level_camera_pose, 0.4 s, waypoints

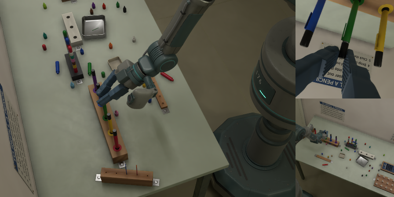R -156 1049 689, -78 56 -28, 34 0 -94, 12. Base. Camera 1217, -1 83 55, 100 1 0
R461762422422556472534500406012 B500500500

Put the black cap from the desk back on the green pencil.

R461764422422556472534500406000
